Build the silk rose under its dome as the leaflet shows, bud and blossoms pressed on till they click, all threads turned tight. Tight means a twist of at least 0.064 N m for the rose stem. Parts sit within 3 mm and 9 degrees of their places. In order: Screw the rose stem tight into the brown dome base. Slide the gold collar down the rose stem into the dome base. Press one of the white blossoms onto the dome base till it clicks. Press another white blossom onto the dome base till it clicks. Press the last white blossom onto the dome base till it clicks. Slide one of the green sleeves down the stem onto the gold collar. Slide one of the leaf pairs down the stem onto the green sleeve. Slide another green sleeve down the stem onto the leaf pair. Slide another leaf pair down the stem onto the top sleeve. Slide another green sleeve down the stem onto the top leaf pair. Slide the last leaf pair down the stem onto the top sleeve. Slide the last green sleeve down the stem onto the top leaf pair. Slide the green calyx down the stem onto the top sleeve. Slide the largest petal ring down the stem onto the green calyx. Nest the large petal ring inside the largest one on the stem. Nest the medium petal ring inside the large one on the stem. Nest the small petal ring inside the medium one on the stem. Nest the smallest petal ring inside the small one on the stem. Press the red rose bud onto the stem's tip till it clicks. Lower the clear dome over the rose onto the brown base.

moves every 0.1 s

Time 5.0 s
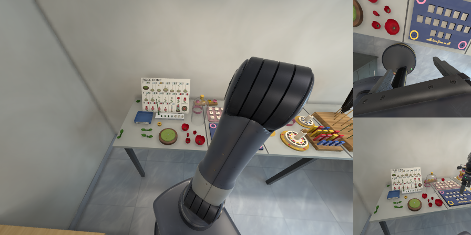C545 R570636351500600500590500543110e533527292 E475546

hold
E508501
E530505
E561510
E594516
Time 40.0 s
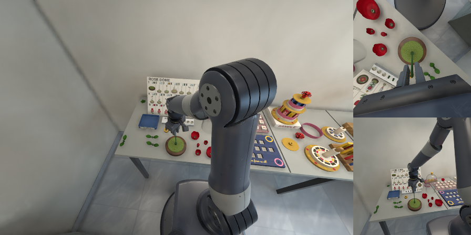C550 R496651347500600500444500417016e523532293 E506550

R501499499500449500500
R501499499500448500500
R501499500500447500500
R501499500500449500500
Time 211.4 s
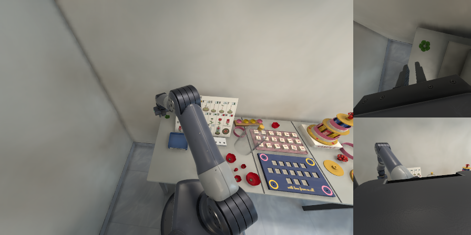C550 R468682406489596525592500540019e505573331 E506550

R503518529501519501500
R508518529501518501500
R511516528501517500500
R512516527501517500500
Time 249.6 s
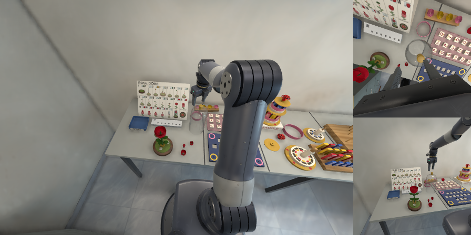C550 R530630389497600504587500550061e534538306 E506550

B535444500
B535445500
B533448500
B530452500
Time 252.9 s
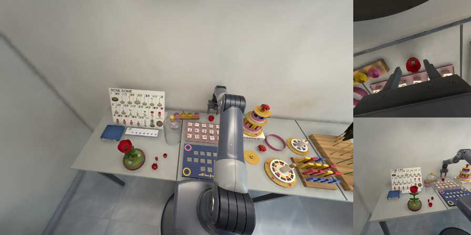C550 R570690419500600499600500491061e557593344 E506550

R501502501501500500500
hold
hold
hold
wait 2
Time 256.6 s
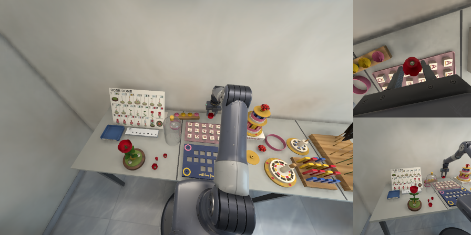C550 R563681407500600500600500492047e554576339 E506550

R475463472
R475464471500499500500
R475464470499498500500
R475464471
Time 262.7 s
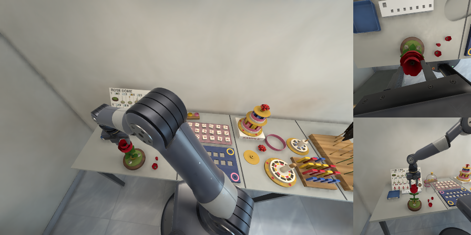C550 R427649327500600500599500510047e490546290 E506550

R501509499
R501508499
hold
hold
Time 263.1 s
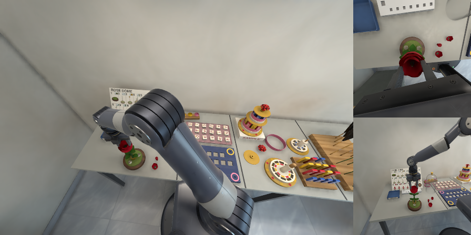C550 R427652327500600500599500510047e489547290 E506550

hold
R501499500500500500512
hold
hold
hold
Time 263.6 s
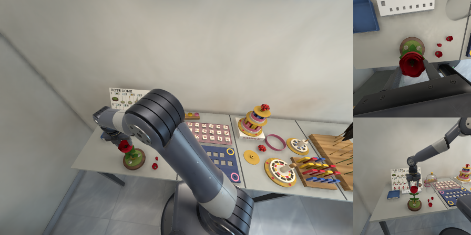C550 R427652327500600500599500510059e489547290 E506550

hold
hold
R501489499
R503479496500500500491
R511481484
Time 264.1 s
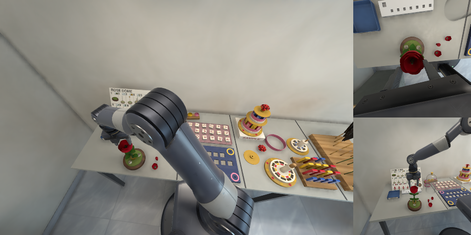C550 R428647327500600500599500510054e491545289 E506550

R521488471500499500500
R531494467
R537500470500499500500
R539511481500498500500
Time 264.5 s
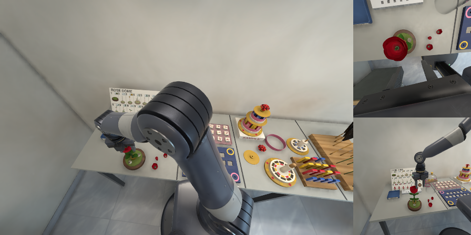C550 R440645314500600500599500512050e501536281 E506550

R538523491
R531534499499499499500
R523541503499498499500
R519546505500498500500
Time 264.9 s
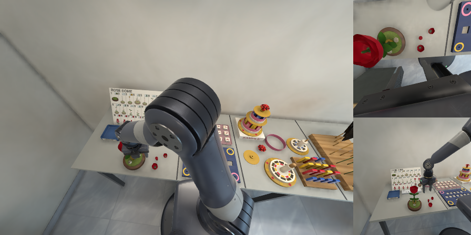C550 R452656313500600500599500514050e501536283 E506550

R516546506
R515547506500499500500
R513544506
R512540506501499500500
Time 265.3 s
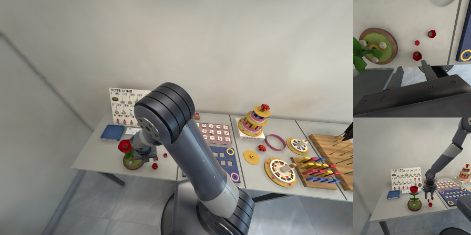C550 R459679316501600499599500516050e493545293 E506550

R511533504
R508524503500499500500
R506516502
R503508501
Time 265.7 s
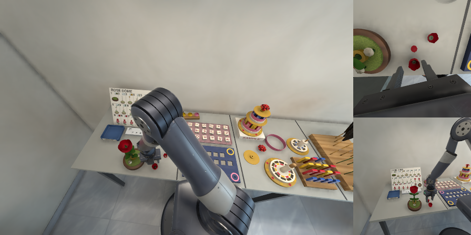C550 R463691317501600500598499517050e488553299 E506550

hold
hold
hold
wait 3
R502508494500500501500
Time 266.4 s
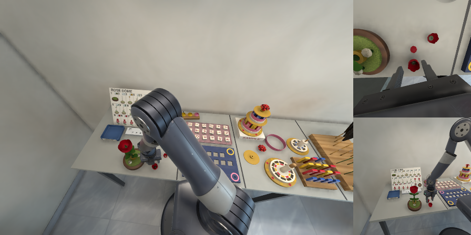C550 R463691317501600500598499517050e487553299 E506550

R504516489
R503518492
R501514497
R501508499
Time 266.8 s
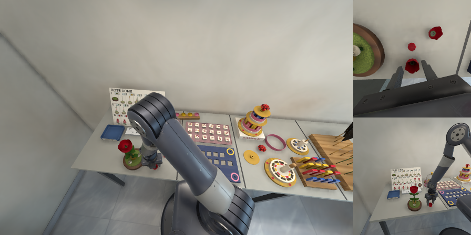C550 R464699314500600500598500517050e484558301 E506550

hold
hold
hold
hold
R501499500501500500497
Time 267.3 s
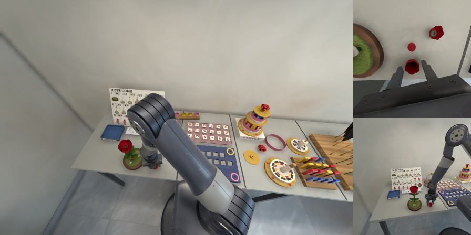C550 R464699314500600500598500517050e483559301 E506550

R501499500501500500496
hold
hold
hold
hold
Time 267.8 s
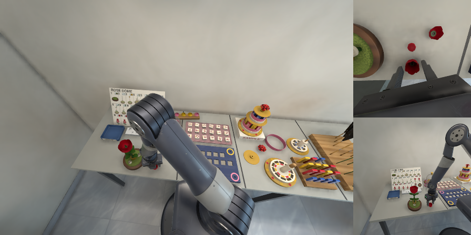C550 R464699314500600500598500517050e483558301 E506550

R500500499500500500497
hold
R501500500500500500497
hold
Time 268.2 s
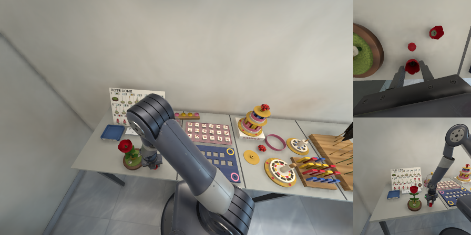C550 R464699314500600500598500517040e483559301 E506550

R501499500500500501497
hold
R501499499500500500500
hold
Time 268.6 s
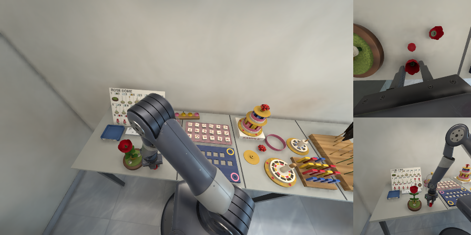C550 R464699314500600500598500517038e483558301 E506550

hold
hold
R501489500
R500478500
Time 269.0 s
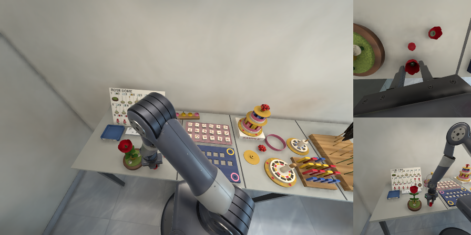C550 R464696314500600500598500517038e484557300 E506550

R499467500500501500500
R497460501500503500500
R494454503500504500500
R492451504500504500500
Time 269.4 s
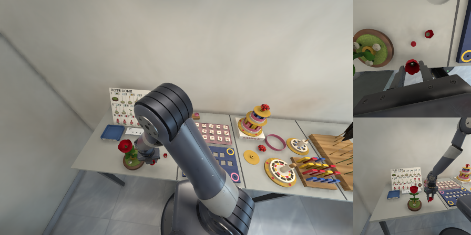C550 R462678315500600500599500513038e493545293 E506550

R490450505500505500500
R491451504500505500500
R490451505500505500500
R488452505500505500500
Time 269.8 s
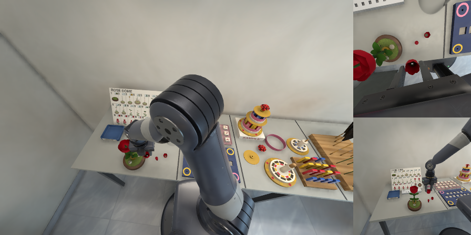C550 R457656318499600501600501505038e504536285 E506550

R484454508500506500500
R478458510500506500500
R469473515500506500500
R462487519500505500500
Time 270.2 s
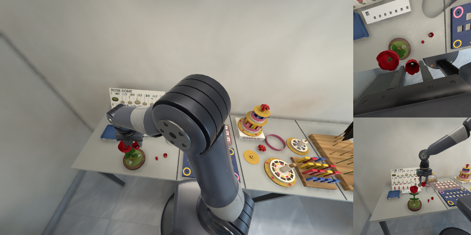C550 R445641323500600501600500496038e505534282 E506550

R462496518499504500500
R467499515500504500500
R476500511500503501500
R485499508500502501500
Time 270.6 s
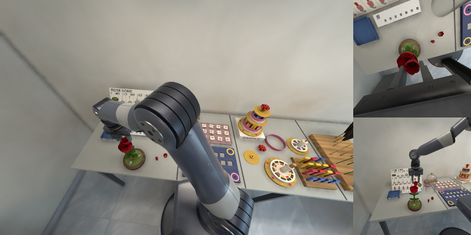C550 R432641329500600500600500491038e496541288 E506550

R493499504
hold
hold
hold
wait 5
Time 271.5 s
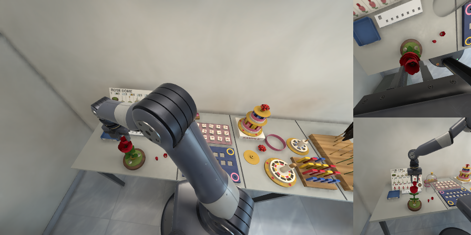C550 R430641329500600500600500491038e494542288 E506550

R496503496
R491506493
R493507495
R498506498
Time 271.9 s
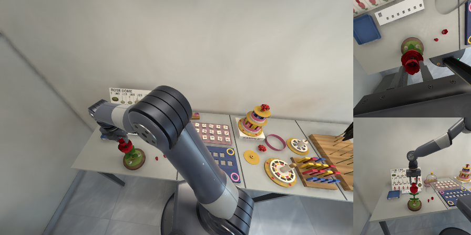C550 R427643328500600500600500491038e492544288 E506550

R501507499
R501507499
R501506499
R501505500
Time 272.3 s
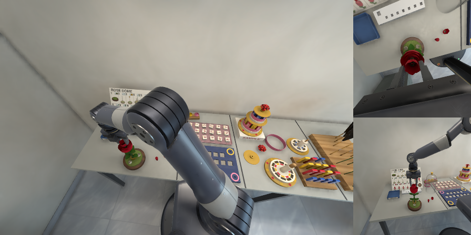C550 R427646327500600500600500491038e491545289 E506550

R501506500
R501506500
hold
hold
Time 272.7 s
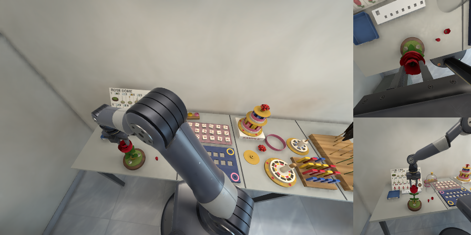C550 R427649328500600500600500491038e490546289 E506550

hold
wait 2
R501502499
R501505499
R501505500
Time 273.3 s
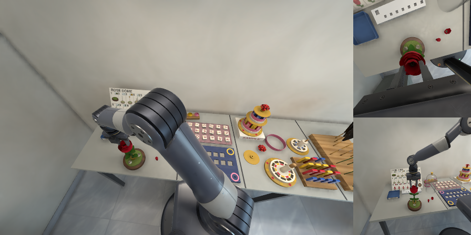C550 R427650327500600500600501491038e490546290 E506550

R501504500
hold
R501501499
hold
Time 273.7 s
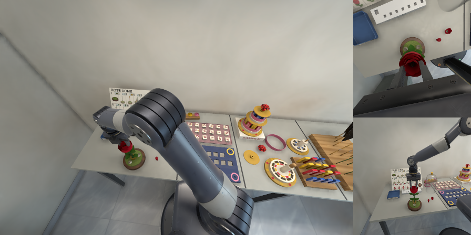C550 R427651327500600500600500491038e489547290 E506550

hold
hold
R501499500500500500512
hold
hold
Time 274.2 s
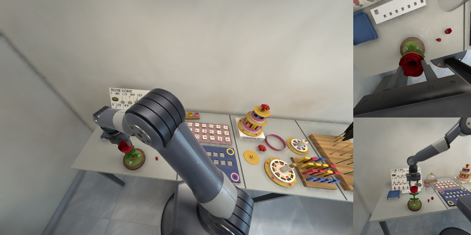C550 R427651328500600500600500491050e489547290 E506550

hold
hold
hold
R501488499
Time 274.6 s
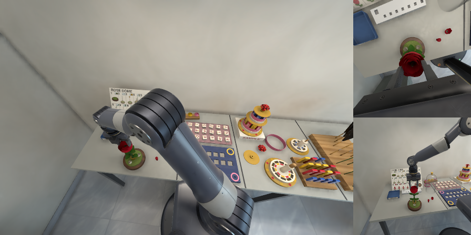C550 R427651327500600500600500491050e489547290 E506550

R505479500500500500489
R519480502500501500500
R535489505500503500500
R545494506500504500500
